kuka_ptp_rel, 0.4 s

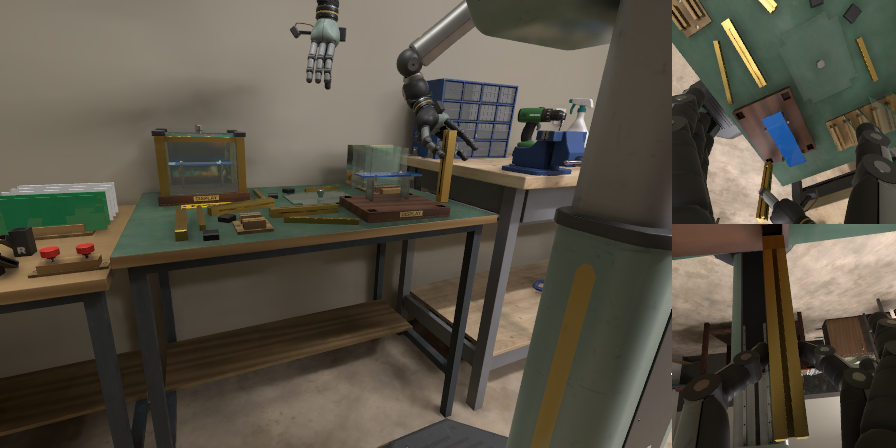R joints 100 10 -137 80 -69 56 -120, 411 -144 959, -69 -2 -73, -2 -100 4, 17, tips 0 -19 144, 23 78 145, 0 16 146, -23 78 145. L joints 123 13 -129 79 -67 35 -60, 621 137 1138, 2 4 -100, 84 -54 -1, 126, tips 0 76 145, 23 -74 147, 0 -74 147, -23 -74 147. Torso joints 826. Base. Camera -308 513 1027, 87 -40 -29, -41 -91 3

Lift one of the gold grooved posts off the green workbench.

R: PTP_REL {A1 0.11, A2 -0.06, A3 -0.05, A4 -0.05, A5 -0.06, A6 0.15, A7 -0.08}
R: GRIP(19.3)
R: SET_thumb({thumb_x 0.0, thumb_y -20.1, thumb_z 8.2})
R: SET_middle({middle_x 0.0, middle_y 31.2, middle_z 15.4})
